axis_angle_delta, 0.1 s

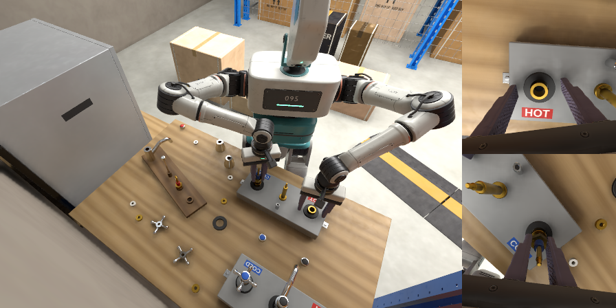R 350 -97 94, 0 0 -100, 28 -96 0, 25. L 447 111 58, 0 0 -100, -22 -97 0, 76. Base. Camera 863 -117 870, -62 -10 -78, -13 99 -3

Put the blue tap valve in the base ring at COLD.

right position: 0.0 0.0 -0.2; rotation: 0.36 -0.92 -0.18 0.1; gripper: 1.7
